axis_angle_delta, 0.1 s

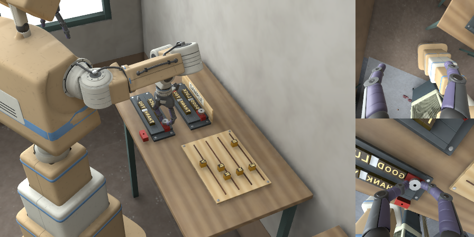R 374 -241 42, 0 0 -100, -6 -100 0, 19, tips 0 -18 145, 0 18 146. L 346 299 276, 0 0 -100, 0 -100 0, 126, tips 0 75 146, 0 -74 147. Base. Camera -629 -1043 1239, 59 44 -68, 59 -81 0

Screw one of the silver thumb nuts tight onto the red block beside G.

right position: 0.1 0.0 0.1; rotation: 0.01 -0.01 -1.00 27.6; gripper: 0.4; thumb: 0.0 1.5 -0.6; index: 0.0 -2.3 -1.0
left position: 0.0 0.0 0.0; rotation: 0.84 0.54 0.05 0.1
base: 0.0 0.0 0.0
